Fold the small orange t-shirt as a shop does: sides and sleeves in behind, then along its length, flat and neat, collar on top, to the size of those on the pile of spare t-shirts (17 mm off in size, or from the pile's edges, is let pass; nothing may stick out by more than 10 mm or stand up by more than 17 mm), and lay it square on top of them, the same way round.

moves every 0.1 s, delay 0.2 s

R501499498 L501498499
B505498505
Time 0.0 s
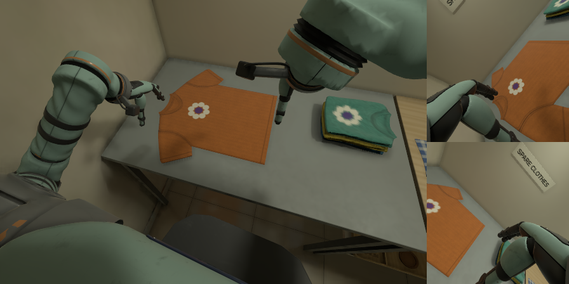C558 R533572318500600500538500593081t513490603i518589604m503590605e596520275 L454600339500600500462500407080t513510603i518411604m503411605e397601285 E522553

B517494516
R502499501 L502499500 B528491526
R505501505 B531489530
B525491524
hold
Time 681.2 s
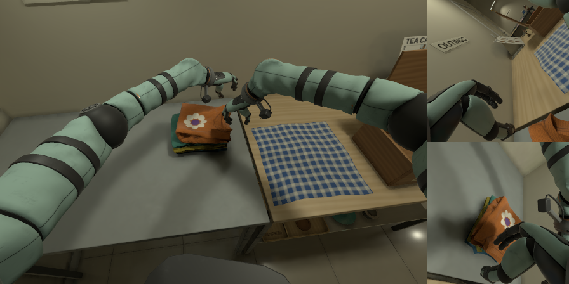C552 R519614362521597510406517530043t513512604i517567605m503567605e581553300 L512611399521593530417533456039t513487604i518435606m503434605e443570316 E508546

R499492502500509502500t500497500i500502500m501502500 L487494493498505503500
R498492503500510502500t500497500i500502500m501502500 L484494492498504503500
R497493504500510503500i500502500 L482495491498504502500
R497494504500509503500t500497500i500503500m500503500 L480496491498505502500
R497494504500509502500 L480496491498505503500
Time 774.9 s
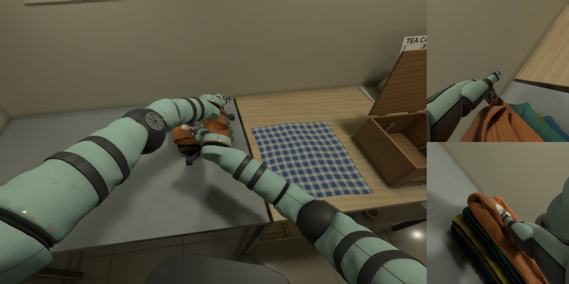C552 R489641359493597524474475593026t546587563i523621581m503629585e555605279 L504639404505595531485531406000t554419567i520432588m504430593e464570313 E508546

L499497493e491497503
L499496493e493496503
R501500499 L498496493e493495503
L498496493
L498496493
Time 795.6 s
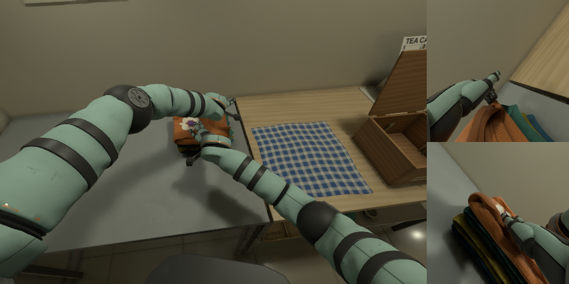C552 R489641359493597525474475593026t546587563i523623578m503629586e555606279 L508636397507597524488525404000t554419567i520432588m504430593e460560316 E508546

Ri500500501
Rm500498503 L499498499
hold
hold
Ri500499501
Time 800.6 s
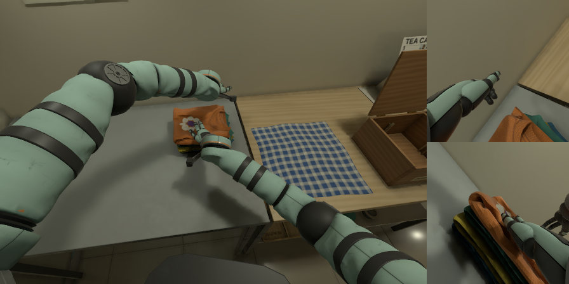C552 R489641359493597525474474593026t546587563i523622578m504629586e555606279 L502622400510599513490514401000t554419567i520432588m504430593e453550318 E508546

L479489509494498498500
Ri500499501 L479489507493498497500
L480489506493499497500
Ri500499501 L481490504494499498500
L483489501495499498500
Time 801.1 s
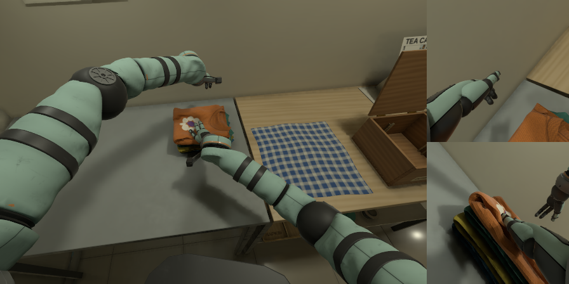C552 R489641359493597525474474593025t546587563i523621581m504629586e555606279 L491616406515599500493502400000t554419567i520432588m504430593e449554319 E508546

L484489499495499497500
L485490499496499497500
Rm500497504 L487491499497499497500
Ri499499501 L489492498498499497500
L492493498498499498500
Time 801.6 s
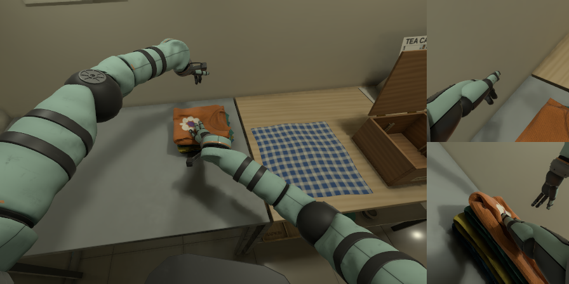C552 R489641359493597525474474593025t546587563i523621581m504629586e555606278 L482612407521597492495492400000t554419567i520432588m504430593e446554319 E508546

Rm500496504 L494494498498499499500
L497496498
Ri500500501m500497503 L498497498
Rm500497503
hold
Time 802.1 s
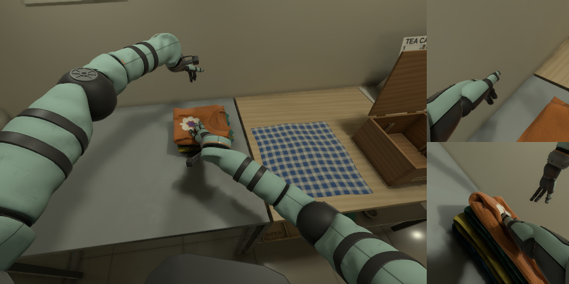C552 R489641359493597525474474593025t546587563i522620581m503629586e555606279 L479609407524597489496489401000t554419567i520432588m504430593e444554319 E508546

hold
Ri501499501
hold
Rm501496503 L501498497
hold
L501498497
Ri500499500
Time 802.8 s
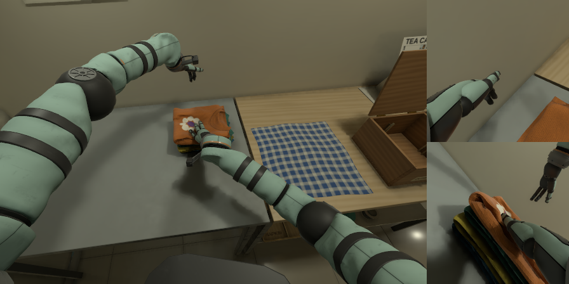C552 R489642359493597525474474593025t546587563i523621582m504629585e555606278 L479609407524597489496490401000t554419567i520432588m504430593e444553319 E508546

Rm500496505
Rm500495506
R501497499m500496506 L500499495500502500500
R501495499m500496505 L501499493500503500500
R501491499 L501498491501505501500
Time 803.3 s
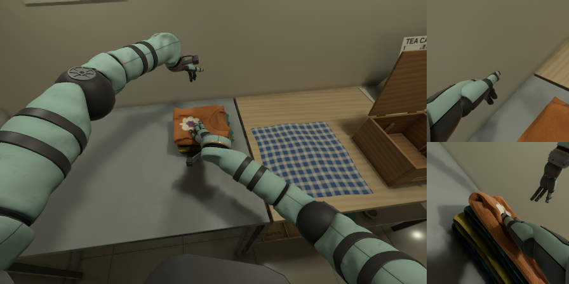C552 R489641359493597524474475593025t546587563i523620581m504628586e555606278 L479609406523597489495490401000t554419567i520432588m504430593e443553319 E508546

R501488499499500500500 L500497489502507502500
R501485498499500500500m500499501 L501498487502509502500e486493499
R501484498499500500500m500502498 L501498486501510501500e488495499
R501486498m500503496 L501498485501510501500
R501488498 L502499485502511502500
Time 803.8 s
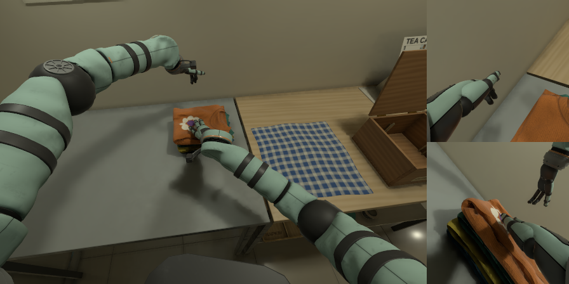C552 R489635359493597523474476594023t546587563i523620581m504626589e556605279 L479609401519597488481492402000t554419567i520432588m504430593e434549318 E508546

R501491498500500499500m500502498 L501499486502511502500
R501495497500501499500 L501499487501510502500
R501496495500501499500 L502500487501510502500
R501496492500502499500 L502500487502511502500
R501497490501502499500 L501499486502511502500
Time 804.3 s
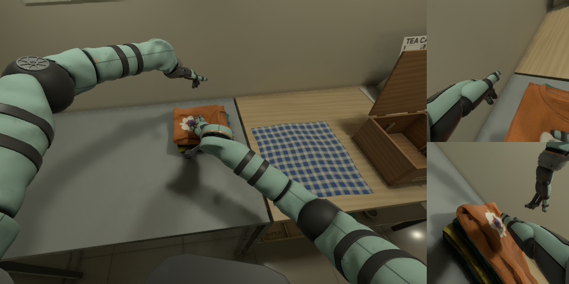C552 R490632358495597523475477594025t546587563i523620581m504629586e555605279 L480610394513598488462494408000t554419567i520432588m504430593e427548317 E508546

R501497489501502498500 L500499486502511501500
R501497488 L501501487502512501500
R501498487500502499500 L500502487502512501500
R501498486501502498500e501504495 L500503486503512501500
R501497485501502498500 L499504486503513500500
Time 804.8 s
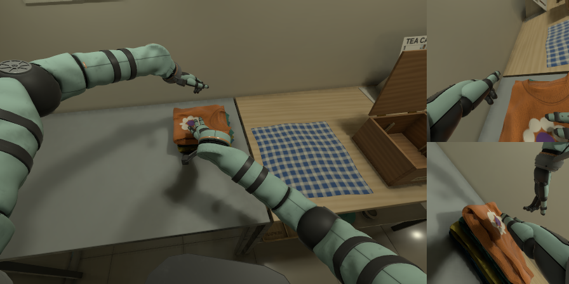C552 R490631352498597524478476595025t546587563i523620581m504629586e555608275 L480611388508599491443497418000t554419567i520432588m504430593e421549315 E508546

R501497485 L499504486502513500500
R501498486500502499500 L499506486502512501500
R501498487501502498500 L499507487502512501500
R501498487501502498500 L499507487502513501500e495508497
R502498488500502499500 L498507488503512500500e495508498
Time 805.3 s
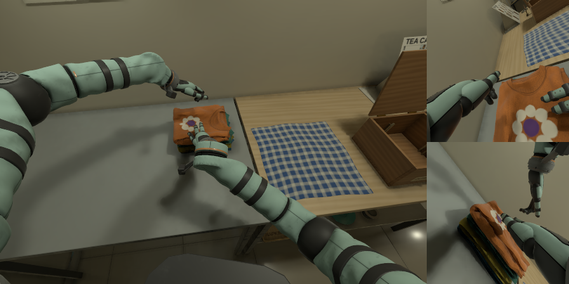C552 R490630345502597525480475595025t546587563i523620581m504629586e555612271 L479615382505600494425500434000t554419567i520432588m504430593e415553313 E508546

R502498489500502499500 L499507490503512500500
R500499490501502499500e499502498 L500508491502513501500
R500500491501503498500e500500501 L500509492502512501500
R500501492501503498500e499499501 L500510493502509500500
R499502492501503499500e499499501 L500510495502507500500
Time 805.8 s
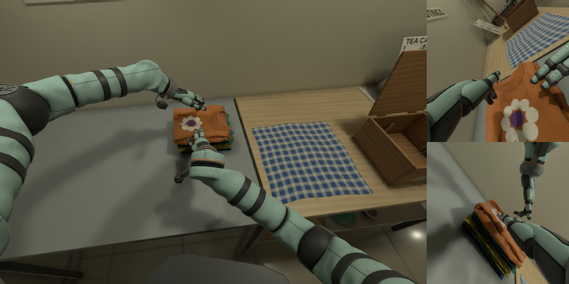C552 R491631340505596526484475595025t546587563i523620581m504629586e554614268 L478620377503600498411502454000t554419567i520432588m504430593e413558312 E508546

R498503492500503499500e499499501 L500511495501505500500
R498504493500502499500e499499502 L501513495501504500500
R498505493501502499500e499499502 L501514496501504500500
R499505494501503498500e499498502 L501514497501503500500
R499504495e499498503 L500512497501502500500
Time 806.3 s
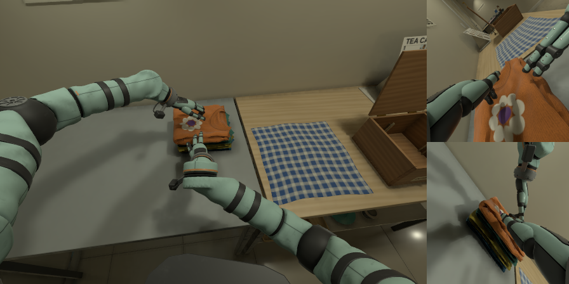C552 R489633336509596527488474596025t546587563i523620581m504629586e554614268 L478628375503600500407503463000t554419567i520432588m504430593e414564311 E508546

R498503495500501499500e500497503 L500509498500502500500
R500502496500501500500e501497504 L501506498500502500500
R500500498500501500500e502497505 L501503499
Re501498504
hold
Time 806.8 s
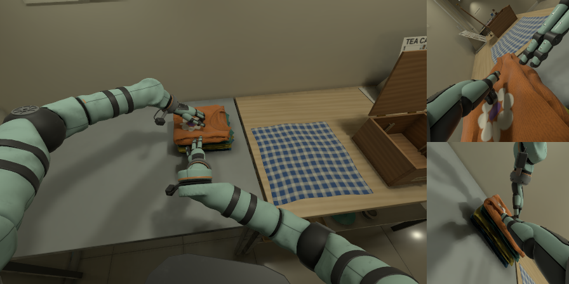C552 R489635334511595527490474596025t546587563i523620581m504629586e554613270 L477633375503600501406503466000t554419567i520432588m504430593e415568311 E508546

Lm500499500
R501499498 L501499498
hold
Lm500499501
L501500499
hold
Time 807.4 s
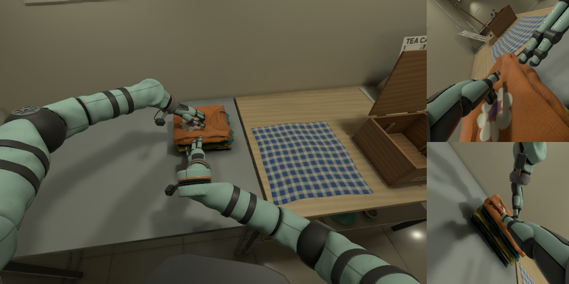C552 R489635334512596527490474596025t546587563i523620581m504629586e554613270 L477634375503600501406503466000t554419567i520432588m504430593e415568311 E508546

L501500498
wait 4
Lm501498501
hold
L501500499
hold
L501500498
hold
Lm500498502
R501499499
R501500499
R501501499
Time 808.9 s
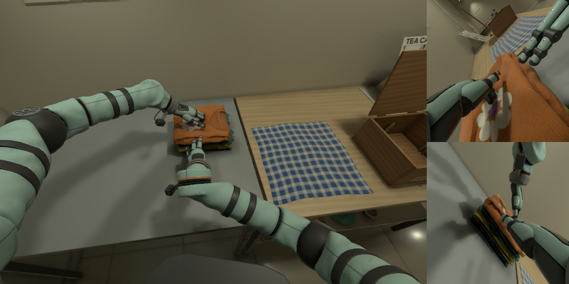C552 R489636334512596527490474596025t546587563i523620581m504629586e554613270 L477634375504600501406504466000t554419567i520432588m504430593e415569311 E508546

R501502499
R501503500
R501503500501500501500
R501503500
R501504499 Lm500498501
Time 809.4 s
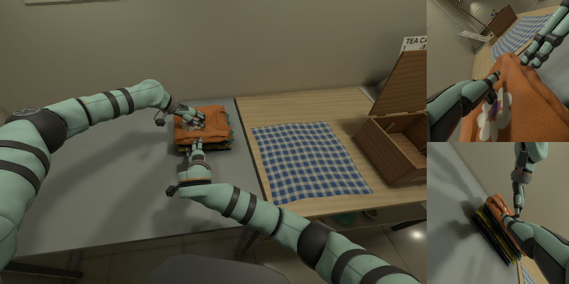C552 R489638335511595528490473596025t546587563i523620581m504629586e554613270 L477634375504600501406504466000t554419567i520432588m504430593e415569311 E508546

R500504499
R500503500501500500500
R501503500
R501504500
R501504501
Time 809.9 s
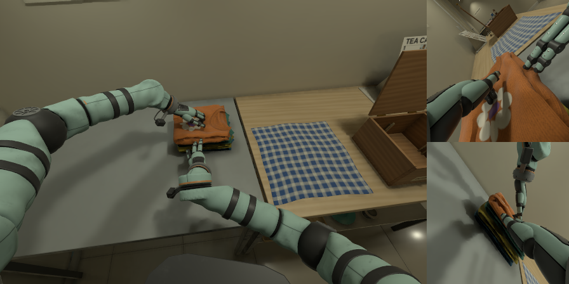C552 R489640335511595529491472596025t546587563i523620581m504629586e555613270 L477634375504600501406504466000t554419567i520432588m504429593e415569311 E508546

R500502502
R500501502
R500500503
R500500504
R500499504
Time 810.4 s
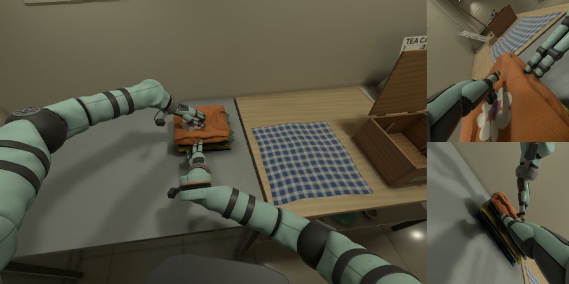C552 R488642336511595529491472596025t546587563i523620581m504629586e554613271 L477634375504600501406504466000t554419567i520432588m504429593e415569311 E508546

R501499504
R501499505
R500498505
R500498504
R500499503m499499500
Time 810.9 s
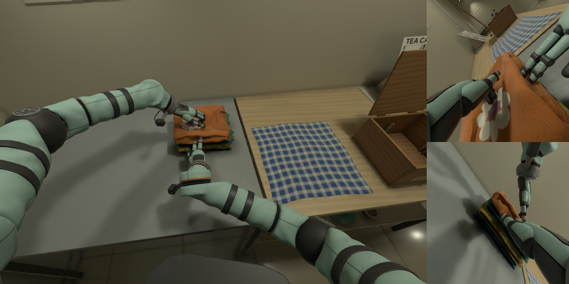C552 R488642339511595529491472596025t546587563i523620581m504629585e554611272 L477634375504600501406504466000t554419567i520432588m504429593e415569311 E508546

hold
R501499501
R501499501
hold
Rm500500501
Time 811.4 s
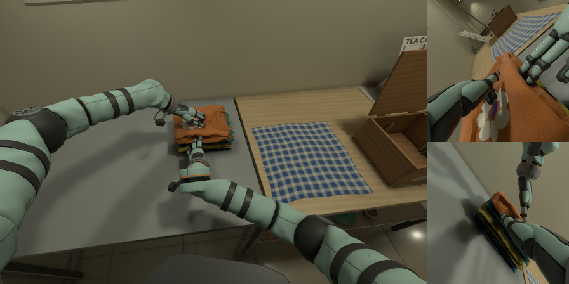C552 R488643341511595529490472596025t546587563i523620581m503629585e553611273 L477634375504600501406504466000t554419567i520432588m504429593e415569311 E508546

Ri500501500
Rm501499501
hold
hold
R501497499e501497504 Lm500498502
R501495499
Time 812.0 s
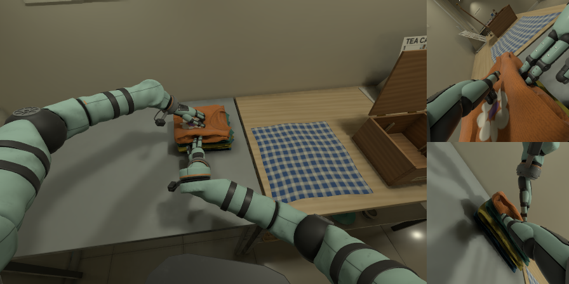C552 R488642341511595529491472596025t546587563i523621581m504629585e553611273 L477634375504600501406504466000t554419567i520432588m504429593e415569311 E508546

R501493499m500500501
R501492499499500500500m500501500
R501493497
R501495495
R502496492 Lm500498501
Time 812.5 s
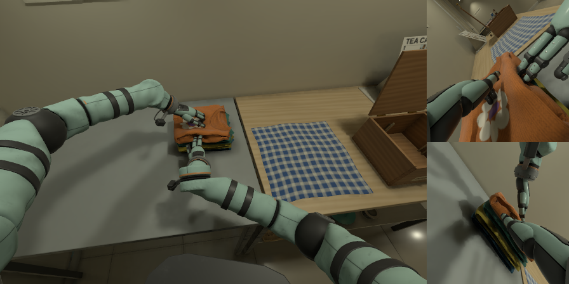C552 R488640340511595528490473596025t546587563i523621581m504629586e553610274 L477634375504600501406504466000t554419567i520432588m504429594e415569311 E508546

R502496490
R502496490
R502496490
R502496490
R503496490
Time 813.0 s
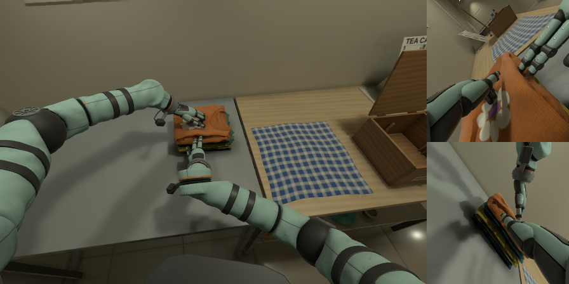C552 R489638336511595528490473596025t546587563i523621581m504629586e554612271 L477634375504600501406504466000t554419567i520432588m504429593e415569311 E508546

R503496490
R503496491
R503497491
R503496492 Lm500498501
R503497493
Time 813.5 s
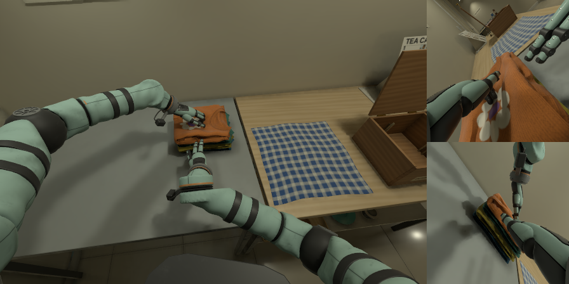C552 R490637331511595528490473596025t546587563i523621581m504629586e555615267 L477634375504600501406504466000t554419567i520432588m504429593e415569311 E508546

R502497494e502500500
R502497496
R502498497
hold
hold
